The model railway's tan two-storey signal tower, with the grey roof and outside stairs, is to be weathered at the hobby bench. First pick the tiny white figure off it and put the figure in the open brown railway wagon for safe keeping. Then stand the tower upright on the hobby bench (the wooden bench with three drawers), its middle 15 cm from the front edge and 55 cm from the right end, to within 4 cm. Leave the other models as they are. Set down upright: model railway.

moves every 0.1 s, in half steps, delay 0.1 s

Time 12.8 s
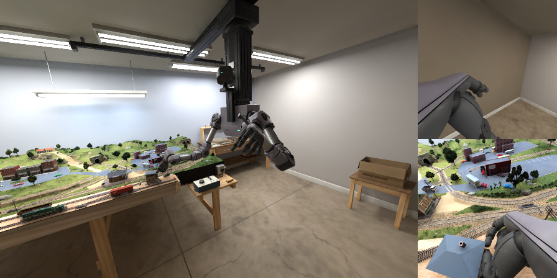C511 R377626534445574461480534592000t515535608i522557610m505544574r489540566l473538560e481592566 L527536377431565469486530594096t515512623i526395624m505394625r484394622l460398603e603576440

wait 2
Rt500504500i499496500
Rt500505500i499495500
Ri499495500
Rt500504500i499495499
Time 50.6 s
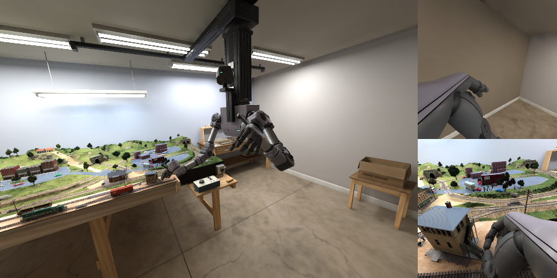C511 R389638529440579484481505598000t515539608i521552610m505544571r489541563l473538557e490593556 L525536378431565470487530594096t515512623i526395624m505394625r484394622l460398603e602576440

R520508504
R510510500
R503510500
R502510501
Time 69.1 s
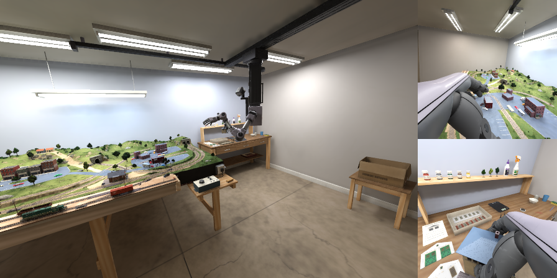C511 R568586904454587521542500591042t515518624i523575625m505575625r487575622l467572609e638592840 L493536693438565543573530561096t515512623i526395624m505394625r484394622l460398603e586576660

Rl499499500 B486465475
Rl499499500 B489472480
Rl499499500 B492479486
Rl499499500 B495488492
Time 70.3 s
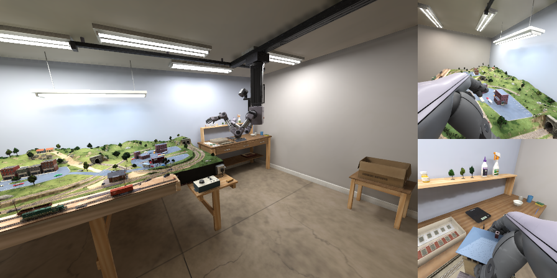C511 R609586950459586528557500582042t515518624i523575625m505575625r487575622l467572609e666592872 L500536754446565553583530548096t515512623i526395624m505394625r484394622l460398603e586576701

Rl498499500 B509443463
Rl498499500 B510439460
Rl498499500 B510435457
Rl498499500 B510433456
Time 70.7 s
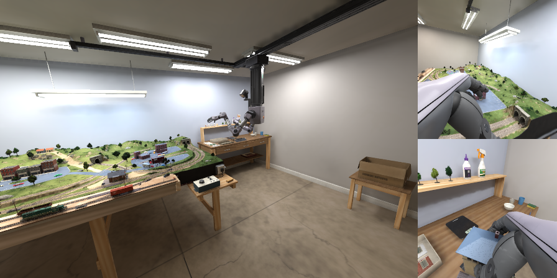C511 R640586983462586533566500575042t515518624i523575625m505575625r487575622l467572609e686592898 L507536802453565559588530537096t515512623i526395624m505394625r484394622l460398603e586576738

Rl498499500 B511432455
Rl498499500 B511431454
Rl498499500 B511433455
Rl498499500 B510436457
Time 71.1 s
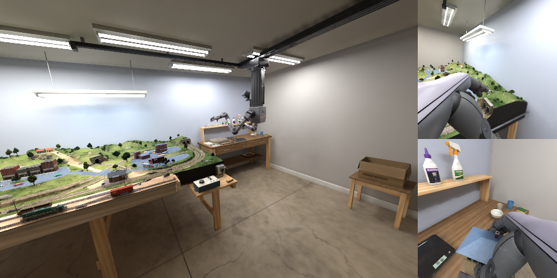C511 R674586999467586538575500566042t515518624i523575625m505575625r487575622l467572609e712592924 L520536848460565564592530526096t515512623i526395624m505394625r484394622l460398603e591576780

Rl498499500 B510439459
Rl498499500 B509441461
Rl498499500 B509446464
Rl498499500 B508452468
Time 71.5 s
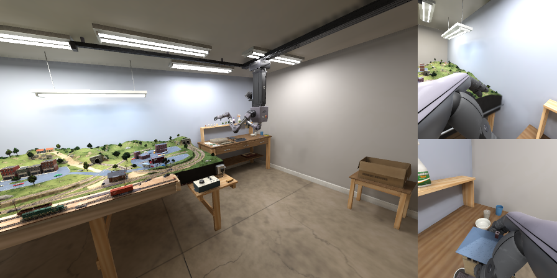C511 R710586999471586541582500557042t515518624i523575625m505575625r487575622l467572609e738592943 L538536891468565569594530515096t515512623i526395624m505394625r484394622l460398603e601576815

Rl498499500 B507458473
Rl498499500 B506466478
Rl498499500 B505474483
Rl498499500 B504483488
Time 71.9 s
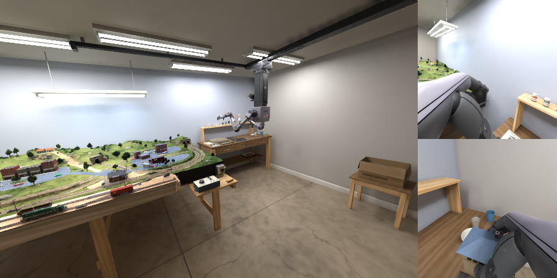C511 R733586999474586543586500551042t515518624i523575625m505575625r487575622l467572609e754592954 L551536916473565571595530508096t515512623i526395624m505394625r484394622l460398603e608576835

Rl498499500 B502492494
Rl498499500
Rl498499500
Rl498499500
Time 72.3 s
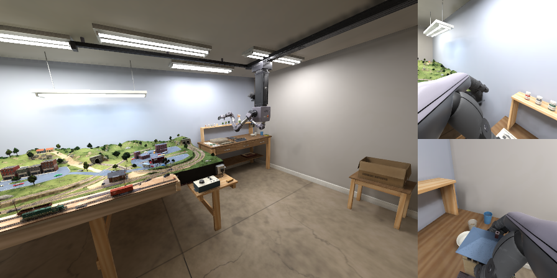C511 R736586999475587543587500550042t515518624i523575625m505575625r487575622l467572609e756592955 L552536919474565571595530507096t515512623i526395624m505394625r484394622l460398603e609576838

Rm500495498l498499500
Rl498499500
Rl498499500
Ri500494500l498499500
Rl498499500
Ri500494499l498499500
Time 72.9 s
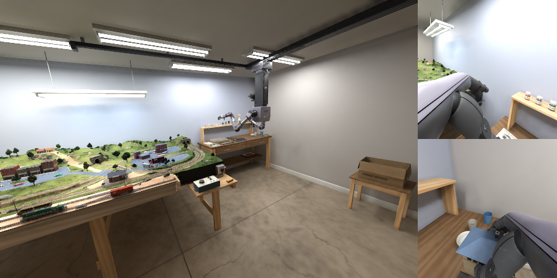C511 R736586999475587543587500550042t515518624i523575625m505575625r487575622l467572609e756592955 L553536919474565571595530507096t515512623i526395624m505394625r484394622l460398603e609576838

Rl498499500
R499506502i500494499l498499500
R498520506i500494499l498499500
R494542511i500494499l498499500
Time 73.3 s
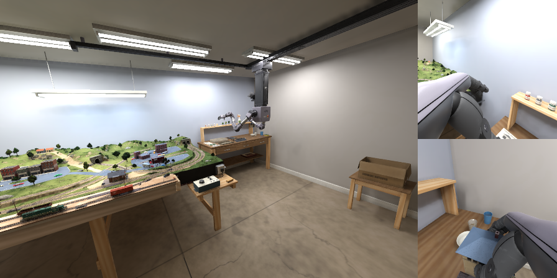C511 R736587999475587544587500550042t515518624i523575625m505575625r487575622l467572609e756593954 L553536919474565571595530507096t515512623i526395624m505394625r484394622l460398603e609576838

R490566518i500494499l498499500
R487584523i500494499l498499500
R487590525i500494499l498499500
R487592525500502500500i500494499l498499500
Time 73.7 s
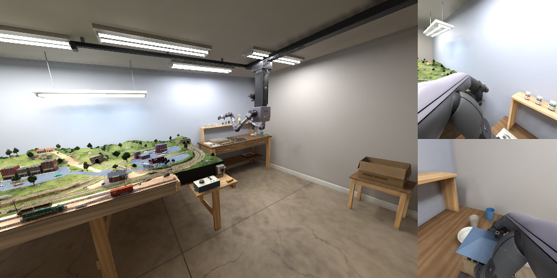C511 R734602999475587543587500550042t515518624i523575625m505575625r487575622l467572609e756594951 L553536919474565571595530507096t515512623i526395624m505394625r484394622l460398603e609576838

R485594524l498499500
R484594526l498499500
R487592525l498499500
R489586520m500496499l498499500
